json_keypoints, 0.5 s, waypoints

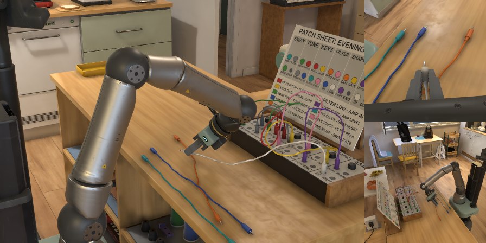R 423 147 37, -38 60 -71, 84 54 1, 10. Base. Camera -234 -982 677, 45 80 -39, 87 -49 0
{"arm": {"points": [468.5, 75.3, 122.6, 410.7, 138.6, 37.2, 436.2, 154.9, 37.4]}, "base": [0.0, 0.0, 0.000]}

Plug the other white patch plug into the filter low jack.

{"arm": {"points": [477.1, 68.1, 255.6, 444.2, 110.1, 147.7, 458.8, 124.0, 150.5]}, "base": [0.1, 0.0, 0.000]}
